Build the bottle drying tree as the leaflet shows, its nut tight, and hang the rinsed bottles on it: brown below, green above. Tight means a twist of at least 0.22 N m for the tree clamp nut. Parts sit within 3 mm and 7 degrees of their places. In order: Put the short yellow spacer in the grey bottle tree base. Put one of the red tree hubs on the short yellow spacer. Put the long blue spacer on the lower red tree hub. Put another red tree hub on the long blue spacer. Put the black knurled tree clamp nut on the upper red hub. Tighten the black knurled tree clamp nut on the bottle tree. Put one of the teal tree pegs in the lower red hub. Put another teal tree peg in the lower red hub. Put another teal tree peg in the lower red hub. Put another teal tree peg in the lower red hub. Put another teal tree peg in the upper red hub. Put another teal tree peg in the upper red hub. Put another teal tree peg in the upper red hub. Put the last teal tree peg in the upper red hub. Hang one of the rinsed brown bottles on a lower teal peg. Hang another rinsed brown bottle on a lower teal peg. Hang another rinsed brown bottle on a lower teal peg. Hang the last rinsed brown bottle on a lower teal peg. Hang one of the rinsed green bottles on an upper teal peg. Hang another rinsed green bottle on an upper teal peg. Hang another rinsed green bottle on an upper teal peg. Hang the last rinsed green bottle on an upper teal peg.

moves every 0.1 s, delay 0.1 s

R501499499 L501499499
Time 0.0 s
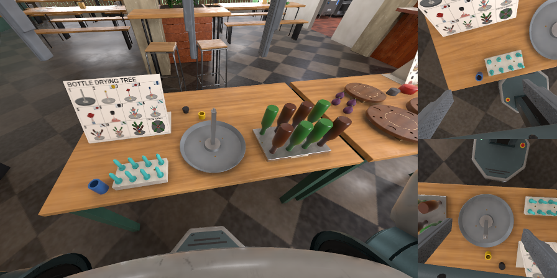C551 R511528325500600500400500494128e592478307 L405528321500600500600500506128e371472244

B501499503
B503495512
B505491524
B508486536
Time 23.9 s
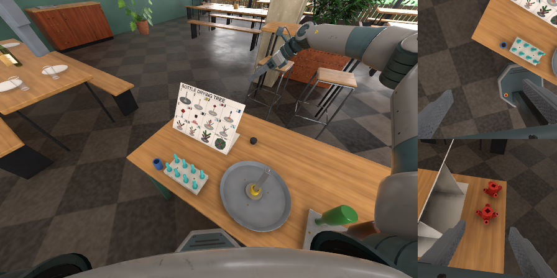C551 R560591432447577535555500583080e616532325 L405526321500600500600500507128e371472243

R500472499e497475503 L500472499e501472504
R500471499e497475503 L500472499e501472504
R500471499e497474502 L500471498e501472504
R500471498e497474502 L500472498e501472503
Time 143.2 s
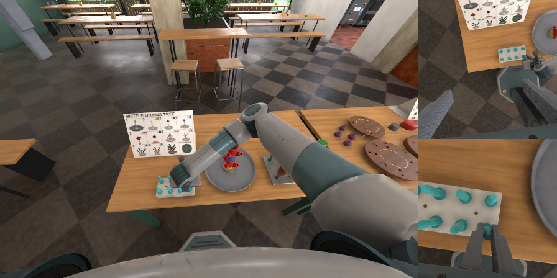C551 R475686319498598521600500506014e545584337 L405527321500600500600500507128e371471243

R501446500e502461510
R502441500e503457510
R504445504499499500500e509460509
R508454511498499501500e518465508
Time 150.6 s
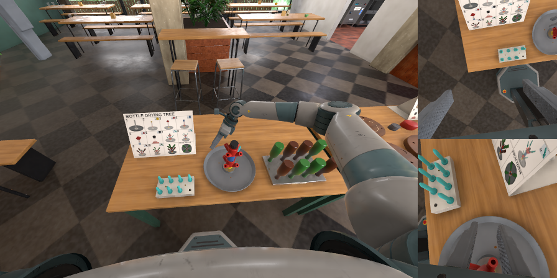C551 R505662367457590488526525593036e603577331 L405527321500600500600500507128e371471243

R460507438513483501500
R459511439512484500500e475508508
R459516443511485500500e469513508
R462522453509487500500e467519506
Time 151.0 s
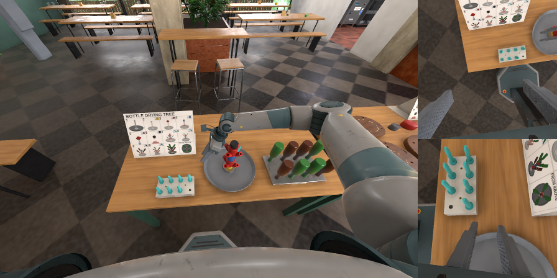C551 R492664348459591494507510599036e599578333 L405527321500600500600500507128e371471243

R468525463507490501500e468522503
R477524476505494501500
R485519486
R492511494
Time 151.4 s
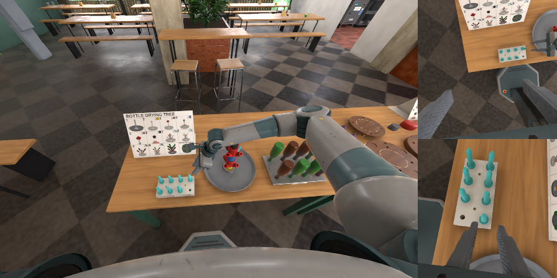C551 R480672335459591497495501600036e589584334 L405527321500600500600500506128e371471243

hold
hold
R501500499
hold
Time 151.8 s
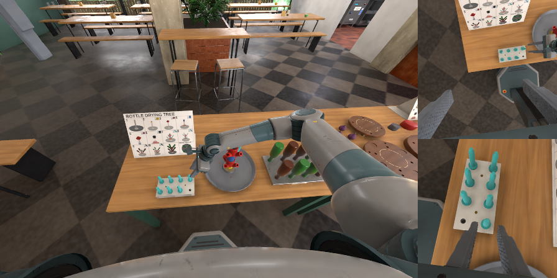C551 R478675333459591497494500600036e586587334 L405527321500600500600500506128e371471243

hold
hold
hold
R502499499
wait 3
R500503499
R497508499
R493517498
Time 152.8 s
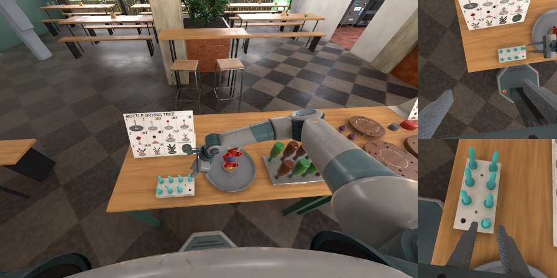C551 R478675333459591497494500600036e587587334 L405527321500600500600500507128e371471243

R489525497
R487529497
R487528498
R490523498
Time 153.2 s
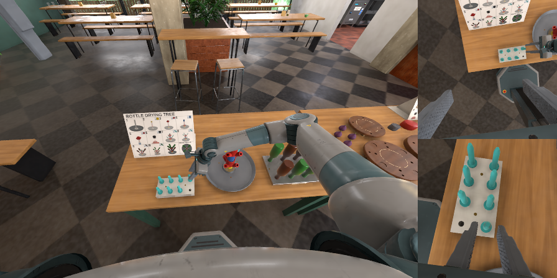C551 R475682333459591497494500600036e583592333 L405527321500600500600500507128e371471243

R494516498
R497509498
R499503499
hold
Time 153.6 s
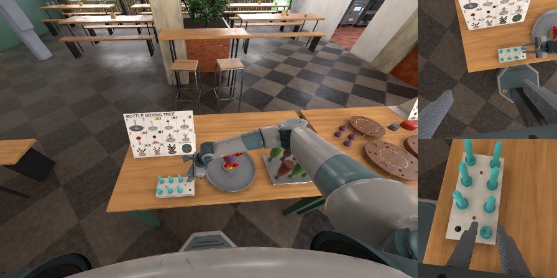C551 R473689333459591497494500600036e579596332 L405527321500600500600500507128e371471243

hold
R500499499500500500464
hold
R501499499
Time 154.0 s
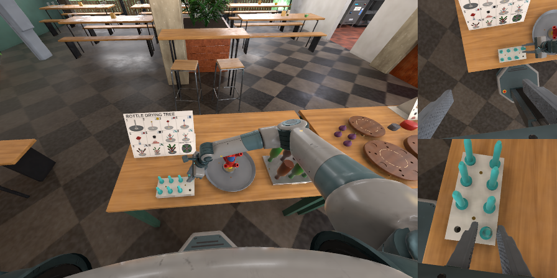C551 R472689333459591497494500600022e579597332 L405527321500600500600500506128e371471243

hold
hold
hold
R501493499
R501487499
